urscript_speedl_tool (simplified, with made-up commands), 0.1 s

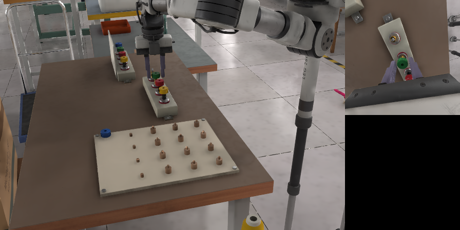R -74 459 1184, 0 100 0, 100 0 9, 34. Base. Camera 527, -2 46 89, 100 4 0

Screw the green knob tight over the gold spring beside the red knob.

speedl(in_tool([0.004, 0.002, 0.001, 0.00, 0.00, -0.03]), a=5)
rq_move(216)
set_base([0.000, 0.000, 0.00])
